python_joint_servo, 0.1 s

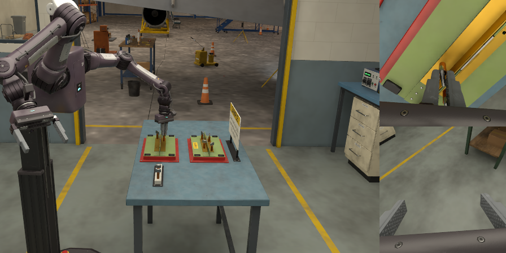R joints 148 20 79 123 70 -13 -27, 227 -671 445, 59 -54 -60, -67 -74 1, 110. L joints 86 59 -120 70 -57 9 -127, 487 467 89, -1 0 -100, -78 -62 1, 9. Torso joints 905. Base. Camera 653 -1698 853, 0 95 -31, 100 2 3
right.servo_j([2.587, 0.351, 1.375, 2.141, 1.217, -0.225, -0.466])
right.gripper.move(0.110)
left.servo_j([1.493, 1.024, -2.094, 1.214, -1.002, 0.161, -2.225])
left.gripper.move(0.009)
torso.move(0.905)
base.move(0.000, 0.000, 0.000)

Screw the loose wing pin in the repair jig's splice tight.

left.servo_j([1.495, 1.022, -2.096, 1.213, -1.002, 0.163, -2.237])
left.gripper.move(0.035)
